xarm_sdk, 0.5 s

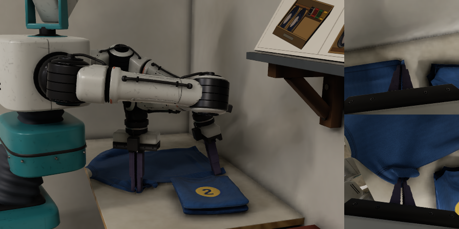R 292 -72 15, 0 0 -100, 75 -66 0, 6. L 582 -69 17, 26 -7 -96, -24 -97 0, 5. Base. Camera -223 -1137 489, 50 84 -21, 86 -51 2
right.set_servo_cartesian([291.6, -72.2, 14.8, 179.8, 0.0, 48.8])
right.set_gripper_position(42)
left.set_servo_cartesian([582.3, -68.5, 16.8, 180.0, -15.4, -14.1])
left.set_gripper_position(33)
base.move(0.0, 0.0, 0.0)

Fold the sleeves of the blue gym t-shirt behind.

right.set_servo_cartesian([286.0, -70.1, 26.2, 179.7, 0.0, 43.9])
right.set_gripper_position(8)
left.set_servo_cartesian([581.9, -65.3, 16.5, 180.1, -14.7, -13.6])
left.set_gripper_position(44)
base.move(-0.1, 0.0, 0.0)
